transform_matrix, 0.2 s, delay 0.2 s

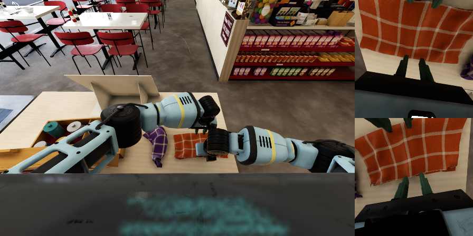R 352 -130 44, 22 1 -98, 5 -100 0, 29. L 469 -120 51, 10 -1 -100, 2 100 0, 29. Base. Head 0 52. Camera 106 -1 623, 62 0 -78, 0 -100 0
right matrix: 0.974 0.046 0.222 0.352 0.045 -0.999 0.012 -0.130 0.222 -0.002 -0.975 0.044; gripper: 0.029
left matrix: -0.995 0.019 0.099 0.469 0.018 1.000 -0.006 -0.120 -0.099 -0.004 -0.995 0.051; gripper: 0.029
base: 0.000 0.000 0.000
head: -0.002 0.899

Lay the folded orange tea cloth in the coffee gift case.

right matrix: 0.975 0.032 0.219 0.352 0.030 -0.999 0.012 -0.127 0.219 -0.005 -0.976 0.041
left matrix: -0.995 0.010 0.099 0.470 0.010 1.000 -0.005 -0.123 -0.099 -0.004 -0.995 0.049
head: -0.004 0.899
